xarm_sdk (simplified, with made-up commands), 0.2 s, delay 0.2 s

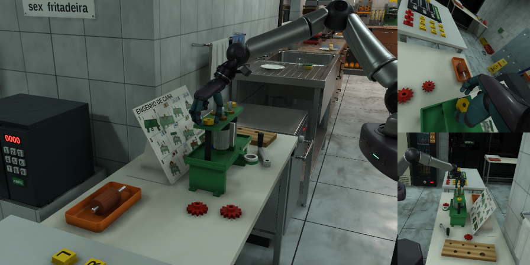R 632 -95 995, -1 2 -100, 89 45 0, 45, tips 15 17 124, 24 76 126, 6 77 125, -10 40 66, -21 39 59. Base. Camera 612 1075 1380, 4 -94 -34, -100 -5 1
arm.set_servo_cartesian([632.1, -94.7, 995.2, -180.0, -1.6, 116.6])
arm.set_gripper_position(400)
arm.move_thumb(14.9, 16.5, 124.1)
arm.move_index(24.0, 76.4, 125.6)
arm.move_middle(6.3, 77.0, 125.1)
arm.move_ring(-10.0, 40.3, 65.8)
arm.move_little(-21.0, 39.0, 59.4)
base.move(0.0, 0.0, 0.0)

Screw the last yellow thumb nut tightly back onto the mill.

arm.set_servo_cartesian([674.8, -80.5, 996.7, -179.9, -1.5, 116.7])
arm.set_gripper_position(392)
arm.move_thumb(14.6, 17.9, 124.4)
arm.move_index(24.0, 76.2, 125.6)
arm.move_middle(6.3, 77.2, 125.2)
arm.move_ring(-10.0, 40.6, 65.6)
arm.move_little(-20.6, 39.0, 59.5)
base.move(-0.2, -0.1, 0.0)
